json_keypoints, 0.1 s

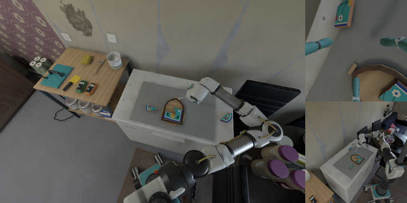R 434 -510 98, 37 -29 -88, -64 61 -47, 100, tips 0 -56 199, 49 28 199, -49 28 200. Base. Camera 123 -41 932, 42 -22 -88, -47 -88 0
{"arm": {"points": [389.1, -474.7, 204.1, 472.4, -546.4, 127.0, 395.4, -473.3, 70.0], "thumb": [0.0, -56.4, 199.4], "index": [49.1, 28.4, 199.4], "middle": [-49.3, 28.4, 199.6]}, "base": [0.0, 0.0, 0.000]}

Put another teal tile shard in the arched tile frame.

{"arm": {"points": [429.6, -537.5, 200.5, 509.9, -609.1, 120.0, 430.5, -535.8, 66.1], "thumb": [0.0, -56.6, 199.4], "index": [49.4, 28.5, 199.4], "middle": [-49.3, 29.0, 199.6]}, "base": [-0.2, -0.1, 0.000]}
